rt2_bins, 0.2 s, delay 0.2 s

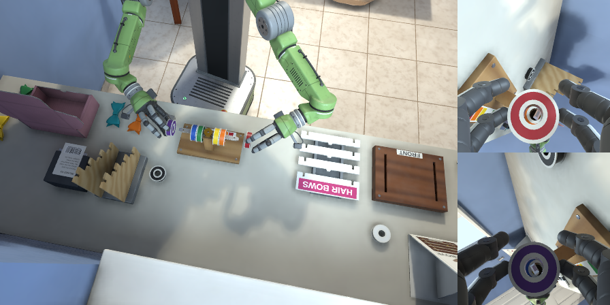R 602 116 114, 41 85 -32, -49 -10 -87, 52, tips 19 -34 147, 18 34 147, -18 34 147, -18 -34 147. L 534 407 111, 70 -63 -33, 47 6 88, 52, tips 18 34 147, 18 -34 147, -18 -35 146, -18 35 147. Base. Camera 917 472 1013, -34 -13 -93, -39 92 1

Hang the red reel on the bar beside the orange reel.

0 128 128 128 128 128 128 150 128 128 128 128 128 128 128 128 128 128 128 128 129 127 128 127 127 128 150 128 128 128 128 128 128 128 128 128 128 127 128 128 128 128
